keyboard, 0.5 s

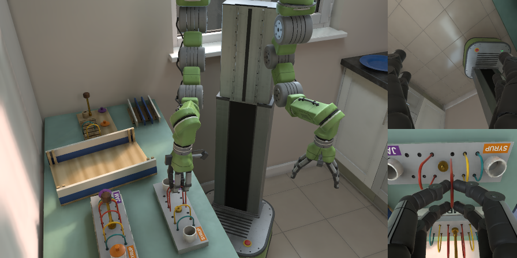R -64 818 891, -12 99 -6, 34 -1 -94, 0, tips 18 -8 146, 18 8 146, -18 7 146, -18 -9 146. L 424 847 969, 0 100 0, -93 0 36, 126, tips 18 74 147, 18 -74 147, -18 -74 147, -18 74 147. Base. Camera 974, -1 55 84, 100 1 0

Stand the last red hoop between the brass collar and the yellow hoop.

R> d7 f12 s1 x1
